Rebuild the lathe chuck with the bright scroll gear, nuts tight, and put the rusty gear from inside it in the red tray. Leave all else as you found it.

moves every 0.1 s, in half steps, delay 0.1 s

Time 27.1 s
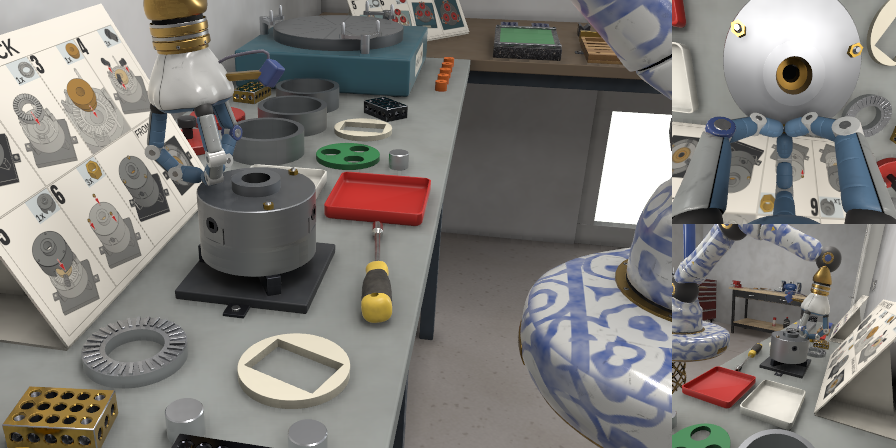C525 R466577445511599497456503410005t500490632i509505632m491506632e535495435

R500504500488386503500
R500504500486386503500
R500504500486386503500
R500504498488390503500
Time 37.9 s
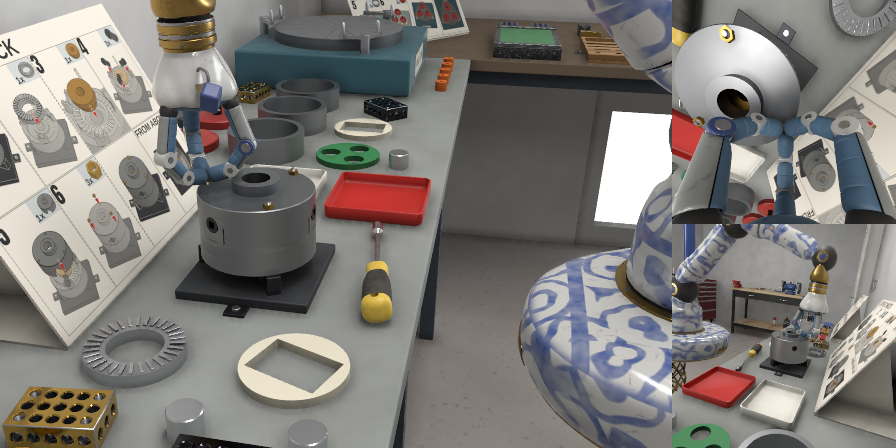C525 R465576445506600499400506505005t500490633i509504632m492507632e537492428

R500504502492390501500
R500504502492388503500
R500504502494388503500
R500504502494388503500
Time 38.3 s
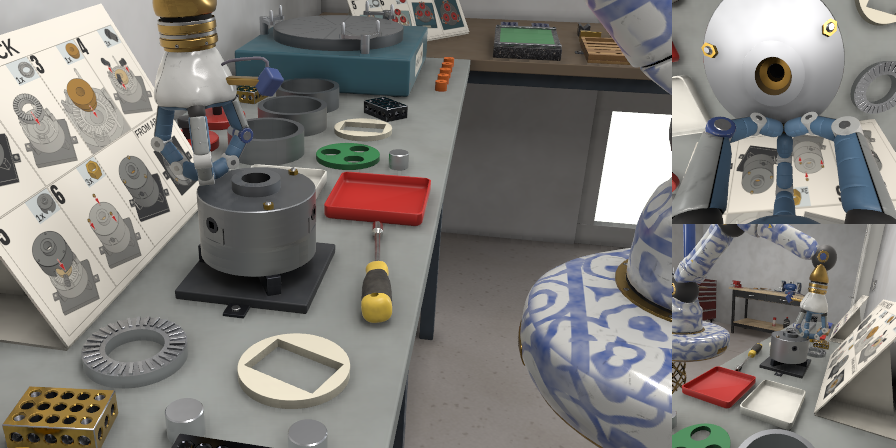C525 R466576445506600498430503429005t500490632i509505632m491506632e538492433

R498504500494388503500
R498504500494388503500
R500504500494388503500t500505497i493498496m504495498
R500504500494390503500
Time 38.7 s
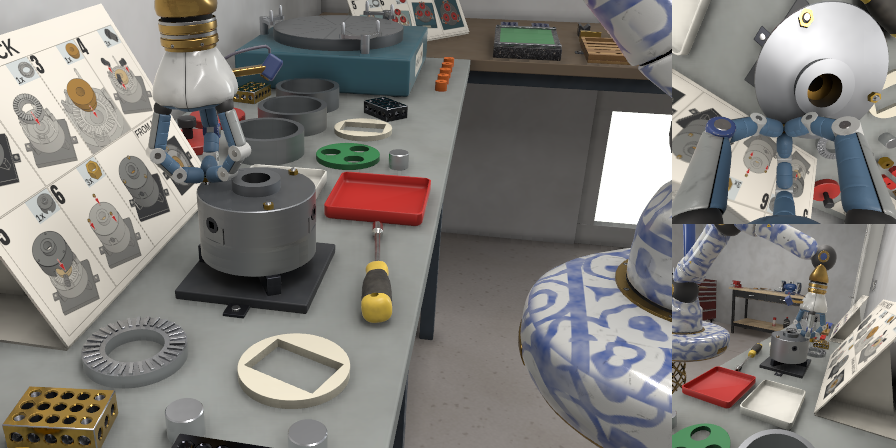C525 R465576445506600499507499400005t500490632i509505632m491506632e539492438

R500504500494390503500
R500504500494388503500
R500504500494396503500
R500504500496434500500t500506496i492496495m505495496
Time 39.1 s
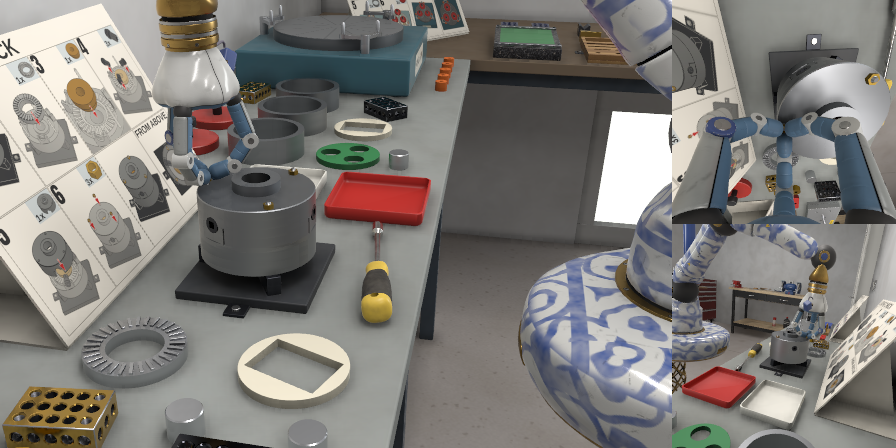C525 R465576445505600499579495438005t500490632i509505632m491506632e540494443

hold
hold
hold
R500498500
R502488498500502500500
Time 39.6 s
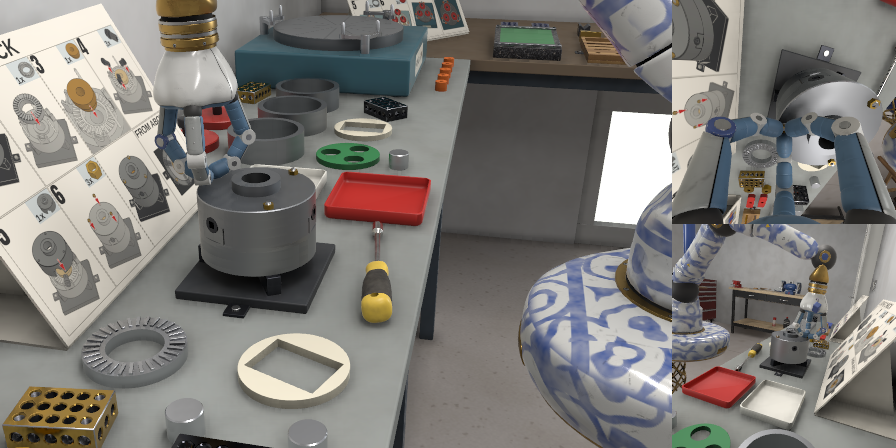C525 R466576445506600499589494454005t500490632i509505632m491506632e540495445

R509474491500522500500t500505497i493497495m504496497
R522464482502544500500i494497496
R535468472504568500500
R547478465504588500500i493497495
